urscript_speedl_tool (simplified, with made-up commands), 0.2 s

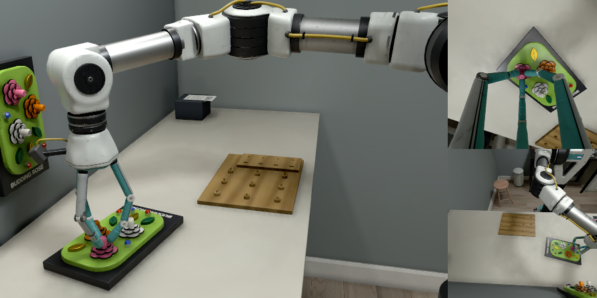R -219 418 677, 0 100 0, 21 -1 98, 13, tips 0 -13 199, 11 6 200, -12 6 199. Base. Camera 1260, 0 35 94, 100 1 0

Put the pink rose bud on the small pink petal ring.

speedl(in_tool([0.000, 0.000, 0.000, 0.00, 0.00, 0.00]), a=5)
rq_move(255)
set_thumb([0.000, 0.028, -0.005])
set_index([-0.029, -0.020, -0.005])
set_middle([0.031, -0.016, -0.005])
set_base([0.000, 0.000, 0.00])
